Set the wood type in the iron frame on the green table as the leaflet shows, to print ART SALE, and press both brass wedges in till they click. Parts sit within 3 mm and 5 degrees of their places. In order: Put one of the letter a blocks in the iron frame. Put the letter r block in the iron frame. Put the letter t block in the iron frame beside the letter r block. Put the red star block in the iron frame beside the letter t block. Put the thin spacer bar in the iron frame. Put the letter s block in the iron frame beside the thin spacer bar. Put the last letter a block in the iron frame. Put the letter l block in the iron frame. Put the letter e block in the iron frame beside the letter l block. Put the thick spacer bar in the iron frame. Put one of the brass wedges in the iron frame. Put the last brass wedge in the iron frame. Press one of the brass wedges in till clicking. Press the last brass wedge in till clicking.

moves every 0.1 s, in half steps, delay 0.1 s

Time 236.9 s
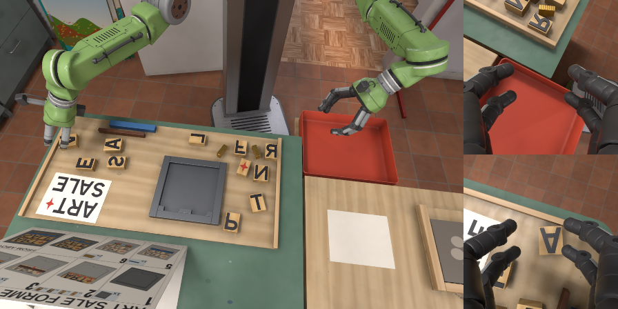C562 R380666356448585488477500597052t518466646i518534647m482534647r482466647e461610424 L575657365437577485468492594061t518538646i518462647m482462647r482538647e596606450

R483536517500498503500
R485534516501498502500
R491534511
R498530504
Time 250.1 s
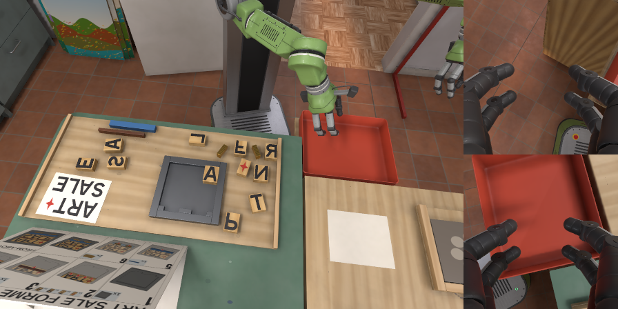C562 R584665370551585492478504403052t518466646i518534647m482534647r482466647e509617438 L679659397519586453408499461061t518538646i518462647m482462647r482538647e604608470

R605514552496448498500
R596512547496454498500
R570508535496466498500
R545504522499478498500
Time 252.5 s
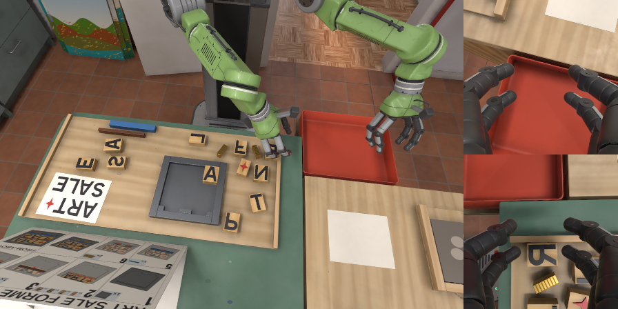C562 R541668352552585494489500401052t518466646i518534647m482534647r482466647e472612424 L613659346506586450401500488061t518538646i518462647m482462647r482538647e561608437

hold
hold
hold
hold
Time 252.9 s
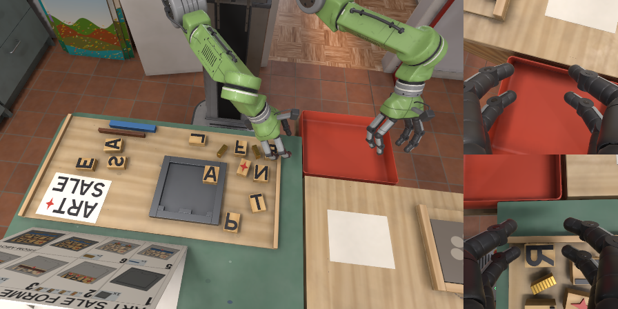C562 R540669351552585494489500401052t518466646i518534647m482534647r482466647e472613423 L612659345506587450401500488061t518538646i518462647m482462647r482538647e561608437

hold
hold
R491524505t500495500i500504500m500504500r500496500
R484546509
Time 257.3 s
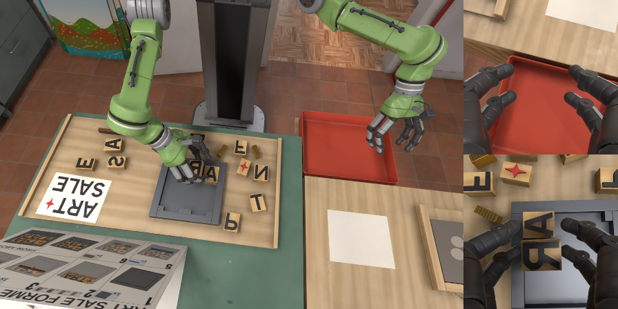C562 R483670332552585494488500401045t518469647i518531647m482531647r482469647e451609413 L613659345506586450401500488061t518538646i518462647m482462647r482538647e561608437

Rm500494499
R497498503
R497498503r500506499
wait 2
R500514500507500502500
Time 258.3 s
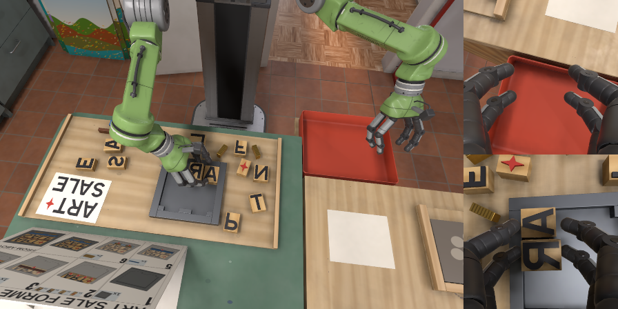C562 R483676331551586502487510401045t518469647i518531647m482531647r482469647e451604405 L613659345506587450401500488061t518538646i518462647m482462647r482538647e561608437

R508508509r500507499
R506500510
hold
hold
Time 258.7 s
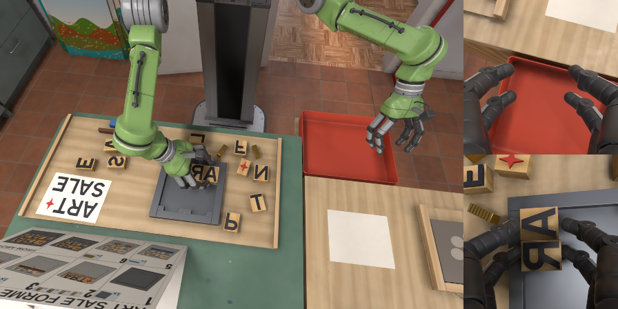C562 R484678332551586504487513402045t518469647i518531647m482531647r482469646e452604405 L612659345506587450401500488061t518538646i518462647m482462647r482538647e561608437

Rm500492499
Rt500497500i500503500m500495499r500503500
Rt500493500i500508500m500500499r500497500
Ri500507500m500501500r500496500
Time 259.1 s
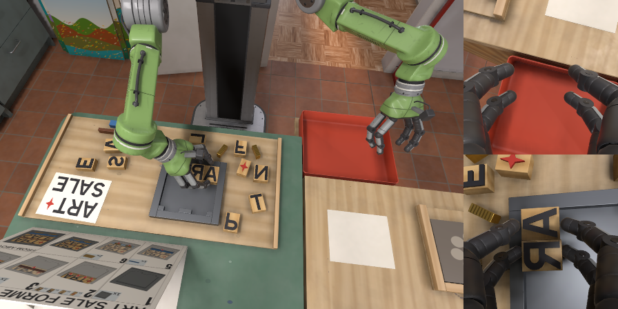C562 R484678332551586504487512402046t518469647i518531647m482532647r482470647e452604405 L612659345506587450401500488061t518538646i518462647m482462647r482538647e561608437

Rm500502500r500495500
Rm500503500r500495500
Rt500499500m500504500r500495500
R498496501m500504500r500496500 L496498501
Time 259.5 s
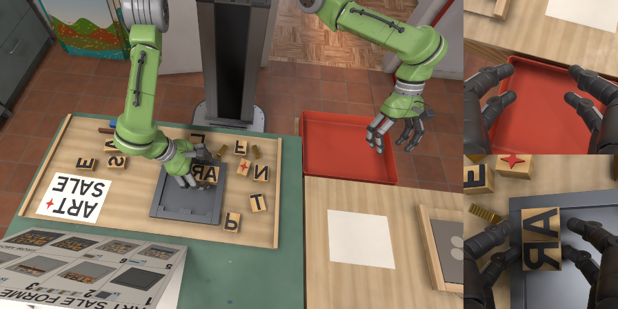C562 R484678332551586504487512402059t518463647i518538647m482534647r482465647e452604405 L613659345506587450401500488061t518538646i518462647m482462647r482538647e561608437

R498488501r500498500 L485496497500506500500
R498478501 L468494490500516500500
R495466504500502500500 L438492477500530500500
R490456506500506500500e496506517 L411492466497542500500
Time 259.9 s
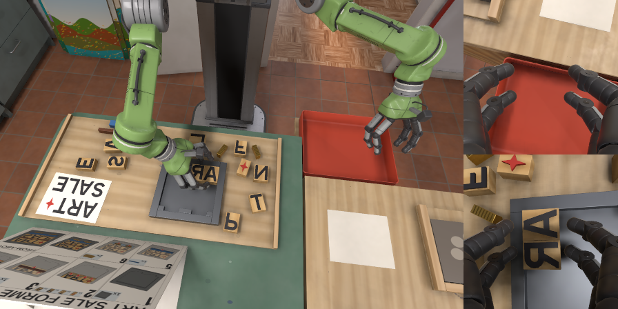C562 R484676332551586504487512402060t518462647i518538647m482537647r482462646e452604405 L610658344503587450400500493061t518538646i518462647m482462647r482538647e560608437

R469454513497518500500e487524540 L391492459497550500500
R444454521496534501500e479532565 L381494457498554501500e498500488
R416454534494550502500 L376494453498558501500
R397454540494562502500 L376500453498560501500
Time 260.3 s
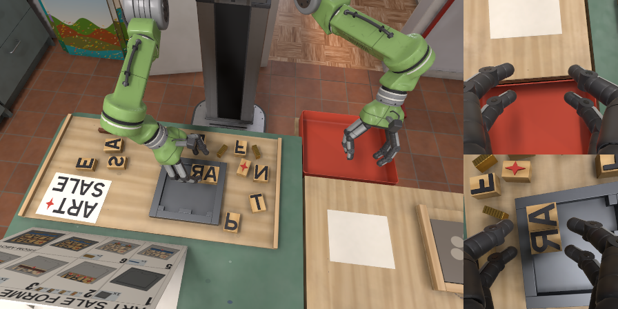C562 R478667334550586496475510404060t518462647i518538647m482538647r482462646e449609414 L589657336487586451403501526061t518538646i518462647m482462647r482538647e559608434

R389464545493568504500 L377506455498558501500
R389474542493570504500 L377512455500558503500
R396488541494566505500 L379518453500558503500
R405496536495560507500 L380522452500558503500
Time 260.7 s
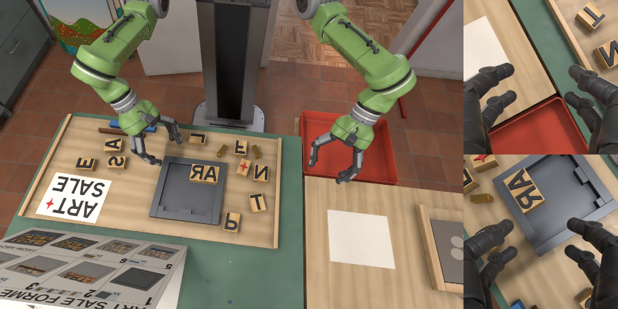C562 R453659343538586467430504429060t518462647i518538647m482538647r482462646e446616440 L560659325466586462425500567061t518538646i518462647m482462647r482538647e558606421

R428502527497546505500 L380528452498558501500
R453502516498530504500 L380532455498558501500
R477502509500514503500 L388534458498554501500
L399530462500548503500
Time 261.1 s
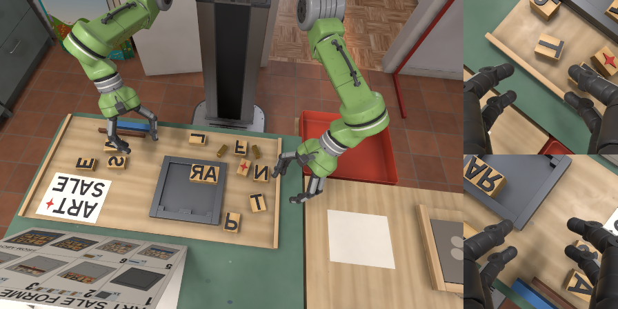C562 R441659347525587457413500450060t518462647i518538647m482538647r482462646e447617447 L538664317454586476454500589061t518538646i518462647m482462647r482538647e556604408

L424522473498536501500
L453512485498522501500
L479506497498510501500
hold
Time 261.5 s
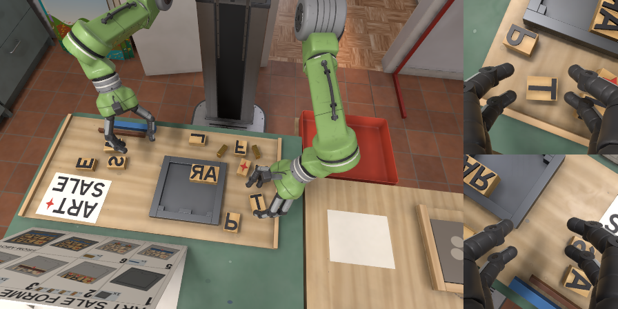C562 R440659347524587456412500452060t518462647i518538647m482538647r482462646e447617448 L521670310449585490479499598061t518538646i518462647m482462647r482538647e551598393

L501498504
hold
hold
hold
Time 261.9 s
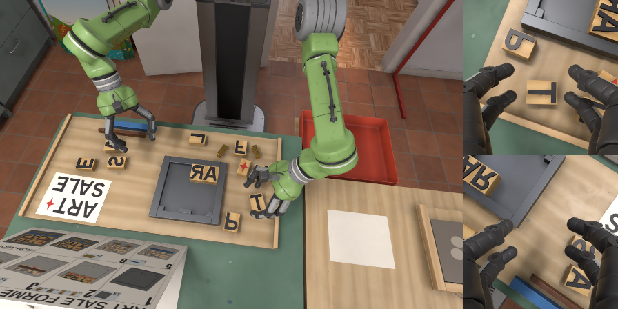C562 R440659347524587456412500452060t518462647i518538647m482538647r482462646e447617448 L521670310448585490480500598061t518538646i518462647m482462647r482538647e551598392

R500500500
hold
hold
hold
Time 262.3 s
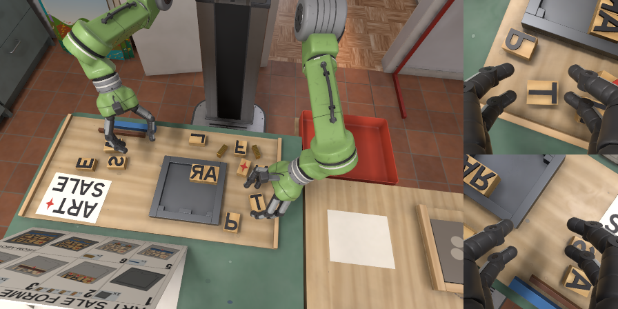C562 R440659347524587456412500452060t518462647i518538647m482538647r482462646e447617447 L520670310448585490480500598061t518538646i518462647m482462647r482538647e551598392

L497518505
L492536509500502500500
R500500500 L494542508
L497532503
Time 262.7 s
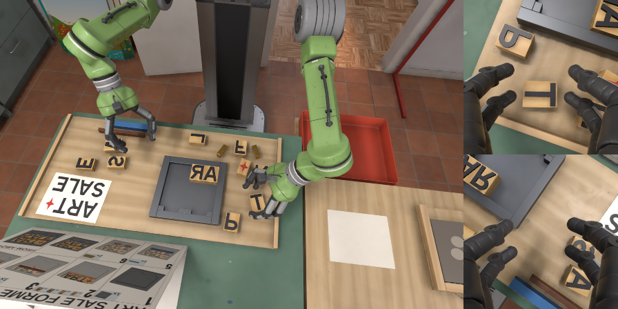C562 R440659347524587456412500452060t518462647i518538647m482538647r482462646e447617447 L520676311448585491481499598061t518538646i518462647m482462647r482538647e551599391

L498524501
L500514503
L500504503
L501500504
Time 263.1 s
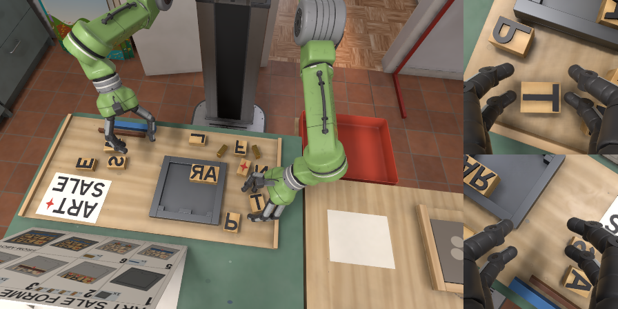C562 R440659347524587456412500452060t518462647i518538647m482538647r482462646e447617447 L519680311448585491481500598061t518538646i518462647m482462647r482538647e551599390

hold
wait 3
L498496504
hold
hold
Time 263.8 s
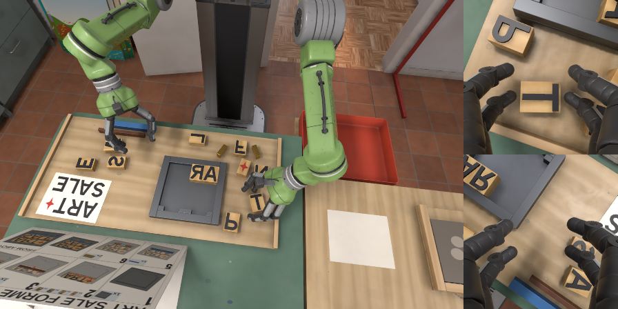C562 R440659347524587456412500452060t518462647i518538647m482538647r482462646e447617447 L519680311448585490481500598061t518538646i518462647m482462647r482538647e551599390

hold
Lt500497500i500503500m500503500r500497500
Lt500495500i500505500m500505500r500495500
Lt500495500i500505500m500505500r500495500
Lt500495500i500505500m500505500r500495500
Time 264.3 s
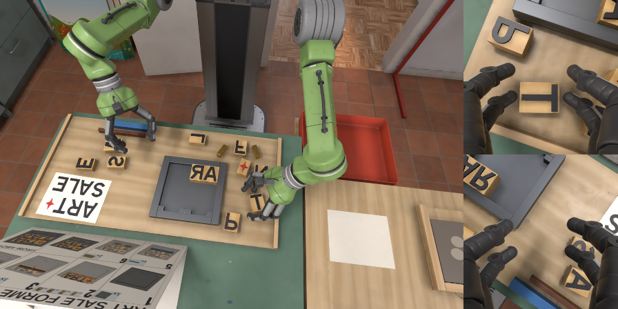C562 R440659347524587456412500452060t518462647i518538647m482538647r482462646e447617447 L519679311448585490481500598054t518535647i518465647m482465647r482535647e551599390

Li500505499m500505499r500495499
Lt500493499i500510498m500510498r500490498
Lt500499500i500502500m500502500r500498500
Li500498500
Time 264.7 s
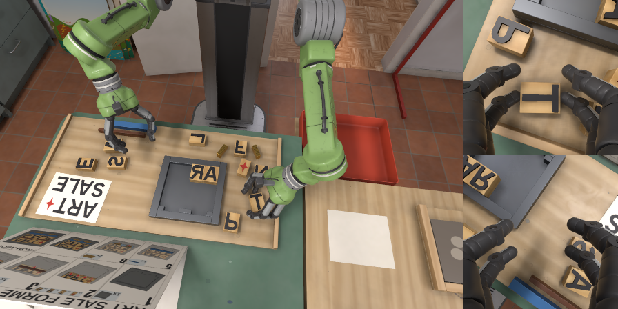C562 R440659347524587456412500452060t518462647i518538647m482538647r482462646e447617447 L519679311448585490481500598043t518530646i518471646m482469646r482531646e551599390

L500494503i500496501
L501484504
L500472503
L498456504m500503500
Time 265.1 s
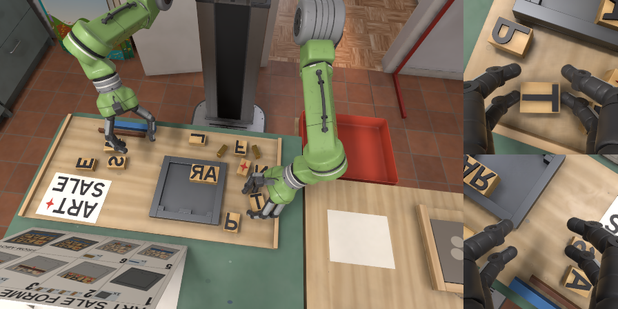C562 R440659347524587456412500452060t518462647i518538647m482538647r482462646e447617447 L519678311448585490481500598045t518530647i518470646m482468647r482532647e551599391

L491450508500502500500r500497500
L469454516500506500500
L445464525500510500500m500503499r500497499
L422470535500514500500r500497499e468510522
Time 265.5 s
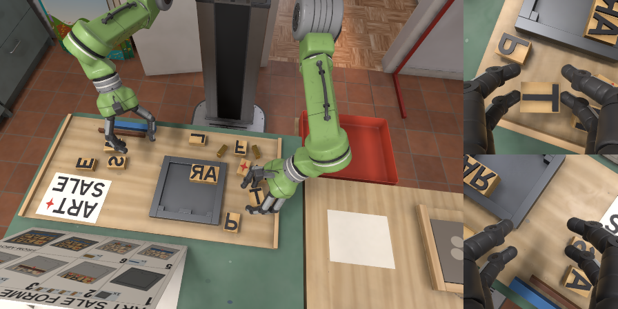C562 R440659347524587456412500452060t518462647i518538647m482538647r482462646e447617447 L517670312448585491483500598045t518530647i518469647m482468647r482532647e549598394

L404474542500516500500e463512521
L394482548501518502500m500504499r500496499e459506519
L392488550501518502500
L394502551501518502500
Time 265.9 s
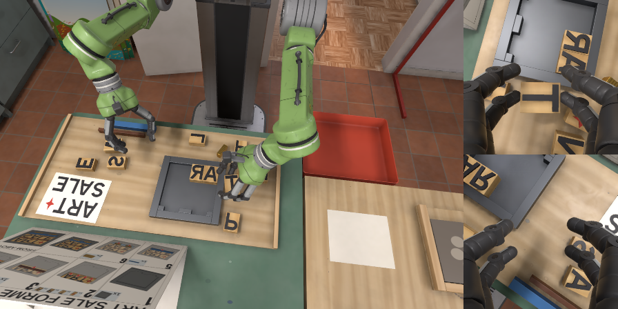C562 R440659347524587456412500452060t518462647i518538647m482538647r482462646e447617447 L498665320448585496493500600045t518530647i518469647m482469647r482532647e542600399

L394510548498518501500
L401520545498518501500
L412522541500516500500
L435518532501512502500m500504499r500495499
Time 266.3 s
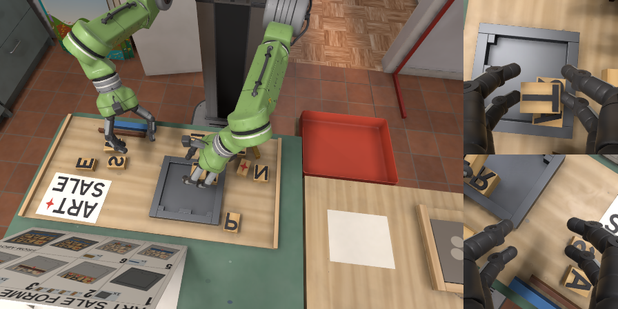C562 R440659347524587456412500452060t518462647i518538647m482538647r482462646e447617447 L474667331448585503507501600045t518530647i518469647m482469647r482532646e531601401

L460512521501508502500
L484506509m500505499
L495500504r500495500
L503498503
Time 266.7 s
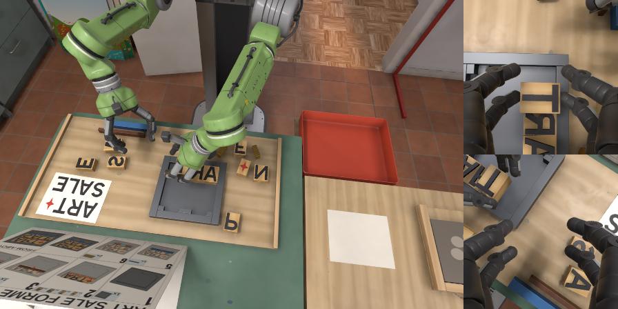C562 R439659347524587456412500452060t518462647i518538647m482538647r482462646e447617447 L466670335448585507512500599045t518530647i518469647m482469646r482531646e528600400

hold
Lm500505500
hold
Lm500506500r500494499
